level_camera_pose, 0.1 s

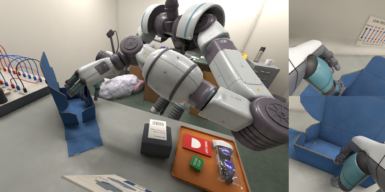R -278 443 659, 13 96 -23, -87 0 -48, 30, tips 22 33 153, 30 83 155, 6 83 154. L -235 246 449, -68 68 28, 36 -2 93, 31, tips 21 -32 153, 30 -83 155, 6 -84 154. Base. Camera 491, 5 51 86, 100 -9 0
R430611415513596477413500452030t500500500i500500500m500500500 L441562362432568528536498593031t500500500i500500500m500500500 B500500500

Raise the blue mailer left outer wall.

R430611415513596477413500452022t500505500i500495500m500495500 Lt501499499m500501500
